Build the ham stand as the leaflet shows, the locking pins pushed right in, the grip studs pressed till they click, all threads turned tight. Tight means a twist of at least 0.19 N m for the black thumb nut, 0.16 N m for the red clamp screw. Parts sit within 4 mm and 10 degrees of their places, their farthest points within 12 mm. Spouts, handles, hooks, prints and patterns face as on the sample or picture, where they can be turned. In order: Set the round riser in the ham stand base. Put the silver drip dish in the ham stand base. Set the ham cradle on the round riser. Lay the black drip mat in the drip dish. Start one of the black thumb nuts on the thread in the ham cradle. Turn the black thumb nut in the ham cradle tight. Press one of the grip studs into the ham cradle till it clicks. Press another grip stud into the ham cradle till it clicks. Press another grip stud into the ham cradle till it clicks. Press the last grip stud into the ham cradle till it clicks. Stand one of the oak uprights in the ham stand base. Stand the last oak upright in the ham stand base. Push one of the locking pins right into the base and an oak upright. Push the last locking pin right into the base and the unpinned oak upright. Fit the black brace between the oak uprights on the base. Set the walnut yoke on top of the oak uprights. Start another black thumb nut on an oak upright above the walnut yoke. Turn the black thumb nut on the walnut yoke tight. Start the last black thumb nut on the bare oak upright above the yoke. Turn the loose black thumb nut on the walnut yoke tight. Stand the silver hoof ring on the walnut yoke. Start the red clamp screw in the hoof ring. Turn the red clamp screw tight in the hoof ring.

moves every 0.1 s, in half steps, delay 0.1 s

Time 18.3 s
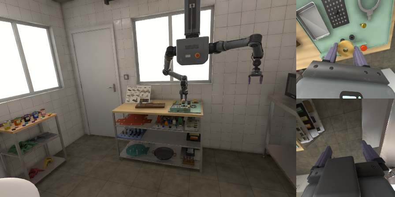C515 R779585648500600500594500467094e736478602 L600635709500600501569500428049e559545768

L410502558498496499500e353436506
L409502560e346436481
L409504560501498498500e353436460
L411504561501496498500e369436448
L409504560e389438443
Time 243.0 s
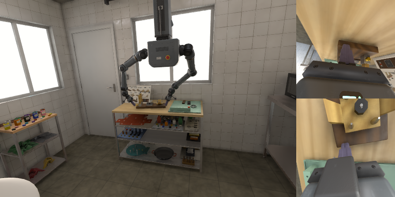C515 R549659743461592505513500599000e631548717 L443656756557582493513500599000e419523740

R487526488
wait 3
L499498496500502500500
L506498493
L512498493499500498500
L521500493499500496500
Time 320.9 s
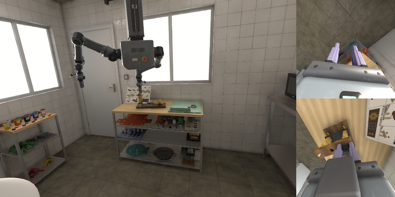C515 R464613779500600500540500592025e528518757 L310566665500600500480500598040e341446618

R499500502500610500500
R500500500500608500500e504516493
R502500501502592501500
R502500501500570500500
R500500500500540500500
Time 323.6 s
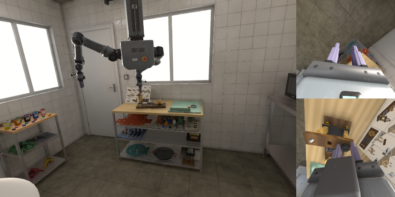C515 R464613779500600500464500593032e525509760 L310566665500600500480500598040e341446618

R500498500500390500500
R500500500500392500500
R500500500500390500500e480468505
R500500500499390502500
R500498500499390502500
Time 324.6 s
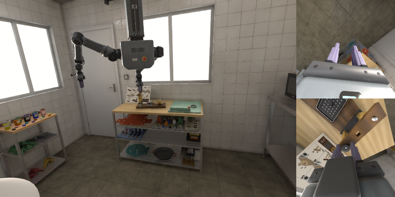C515 R464613779500600499436499423032e518495762 L310566665500600500480500598040e341446618

R500500500500390500500e500500500
R500500500500390500500e502504501
R500500500500390500500e500500500
R500500500500400500500e500502500
R498500499500418500500
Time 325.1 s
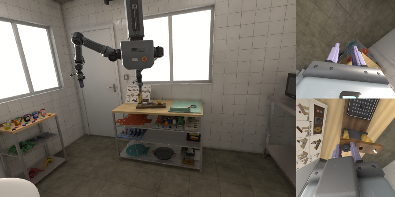C515 R464613779500600500534500406032e518495762 L310566665500600500480500598040e341446618

R500500500500446500486
R500500500500474500500
hold
hold
hold
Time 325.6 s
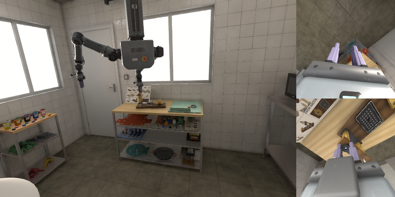C515 R464613779500600500571500429025e517493762 L310566665500600500480500598040e341446618

hold
R500500500500516500500
R500500500500542500490
R500500500500570500500
R500500500500592500500
R500500500500604500500
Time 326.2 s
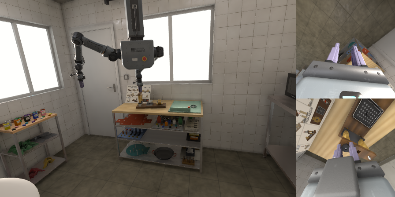C515 R464613779500600500546500411025e519496762 L310566665500600500480500598040e341446618

R500500500500608500500
R500500500500608500500
R500500500500608500500
R499500502500608500500
R499500502500610500500
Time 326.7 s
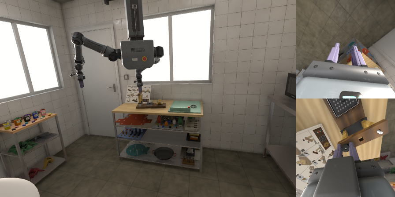C515 R464613779500600500450500413025e524505761 L310566665500600500480500598040e341446618

R500500500500610500500
R500500500500608500500
R500500500500608500500
R500500500500608500500
R500500500500608500500
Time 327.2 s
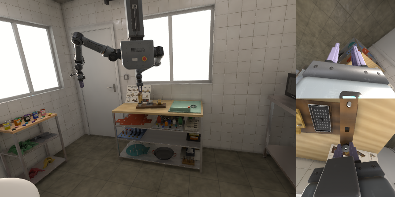C515 R464613779500600500400500499025e527514758 L310566665500600500480500598040e341446618

R500500500500610500500
R500500500500610500500e501512496
R499500502500608500500e498502499
R499500502500608500500e499496502
R498500499500608500500e498500501
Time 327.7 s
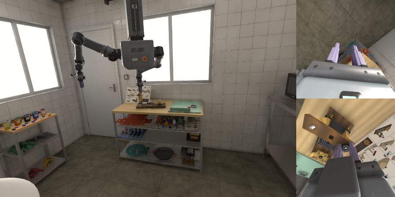C515 R464613779500600500447500585025e529518756 L310566665500600500480500598040e341446618

R500500500501608498500e498498501
R500500500500610500500
R500500500500610500500e501502498
R500500500500610500500e499494502
R499500502500608500500e498498501
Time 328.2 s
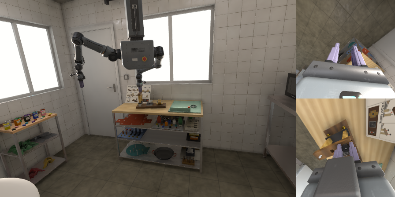C515 R464613779500600500546500589025e529519756 L310565665500600500480500598040e341446618

R500500500500608500500
R500500500500600500500
R500500500500582500500
R500500500500554500500
R500500500500524500500
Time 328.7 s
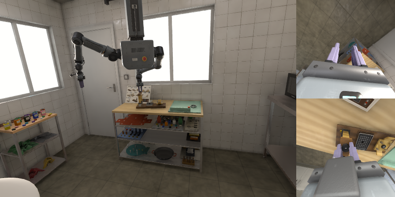C515 R464613779500600500599500516025e529522755 L310566665500600500480500598040e341446618

hold
hold
R500500500500500500510
R500500500500500500507
hold
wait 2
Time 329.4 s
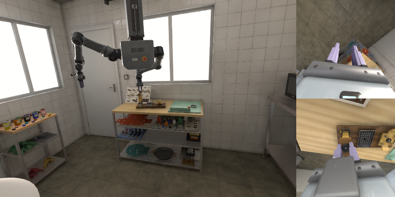C515 R464613779500600500600500505028e529523754 L310566665500600500480500598040e341446618

hold
R500500500500496500500e499492504
R500500500500472500500
R500500500500444500500
R500500500500418500500e493464517
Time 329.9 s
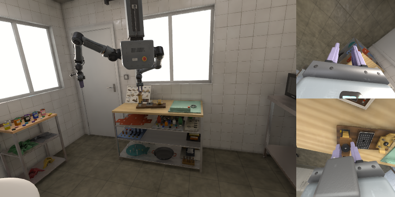C515 R464613779500600500598500520032e529521755 L310566665500600500480500598040e341446618

R500498500500400500500
R499498502500392500500
R501502498500390500500e491470510
R500500500500390500500
R502498501500390500500
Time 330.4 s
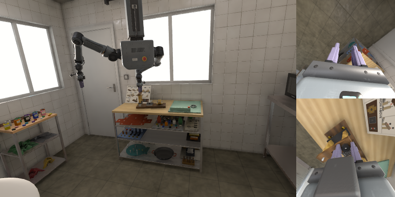C515 R464613779500600500540500592032e527513758 L310565665500600500480500598040e341446618

R501500498500390500500
R500500500500390500500
R499500502500390500500
R500500500500390500500
R500500500500390500500
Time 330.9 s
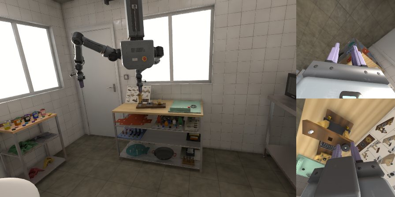C515 R464613779500600500441500581032e524506760 L310566665500600500480500598040e341446618

R500500500500390500500
R500500500499392502500e482464505
R500498500499392502500
R500498500500390500500
R498500499500390500500e487488501
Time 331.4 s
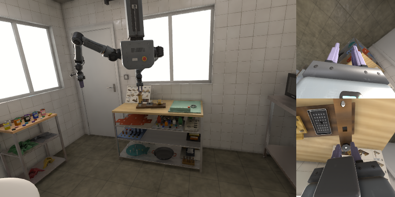C515 R464613779500600500400500490032e519497762 L310566665500600500480500598040e341446618

R500500500502390501500e502498501
R502500501502390501500e502498501
R500500500500390500500e498496499
R498500499500390500500e500502500
R500500500500390500500e500500500
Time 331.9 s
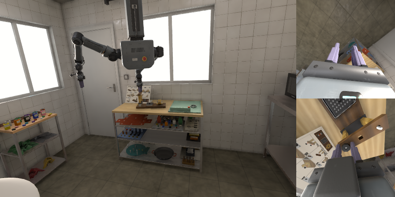C515 R464613779500600500459500409032e518495762 L310565665500600500480500598040e341446618

R502500501500390500500e500496500
R500500500500390500500e500500500
R500502500500394500500e500502500
R500500500500408500500e500500500
R500498500500430500486
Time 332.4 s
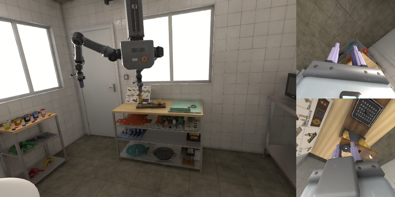C515 R464613779500600500555500417032e518495762 L310566665500600500480500598040e341446617

R500500500500460500500
hold
hold
hold
hold
R500500500500506500500
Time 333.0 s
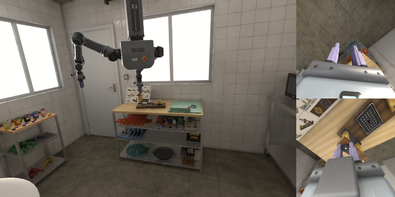C515 R464613779500600500574500433025e517494762 L310566665500600500480500598040e341446618

R500500500500528500490
R500500500500556500500
R500500500500582500500
R500500500500600500500
R500500500500608500500
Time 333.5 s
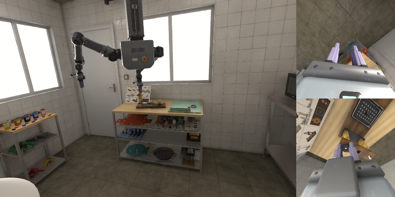C515 R464613779500600500543500410025e519497762 L310566665500600500480500598040e341446617

R500500500500610500500
R499500502500610500500
R499500502500610500500
R500500500500610500500
R500500500500610500500
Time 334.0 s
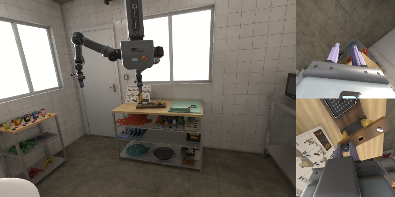C515 R464613779500600500444500417025e524506760 L310566665500600500480500598040e341446617

R500500500500610500500
R498500499500610500500
R500500500500610500500
R500500500500610500500e506520493
R500500500500610500500
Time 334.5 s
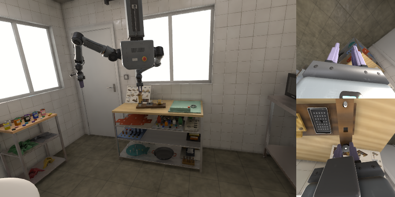C515 R464613779500600500400500506025e528515758 L310565665500600500480500598040e341446617

R499500502500610500500
R499500502500612500500e502512494
R500500500500612500500e498502499
R500500500500610500500e498498501
R500500500500610500500
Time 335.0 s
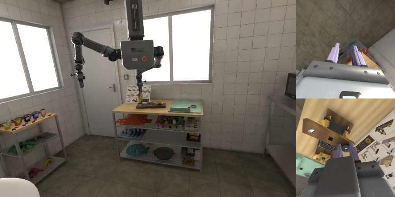C515 R464613779500600500456500590025e528519756 L310565665500600500480500598040e341446618

R500500500500610500500e500502500
R500500500500610500500e497494503
R500500500500610500500e498498501
R500500500500610500500e498498501
R500500500500610500500
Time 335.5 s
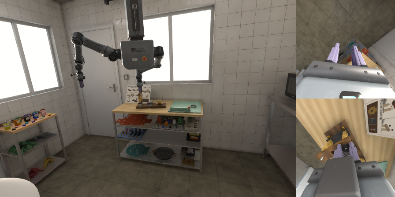C515 R464613779500600500555500584025e529519756 L310565665500600500480500598040e341446618

R500500500500608500500
R500500500500592500500e500516494
R500500500500570500500
R499500502500540500500
hold
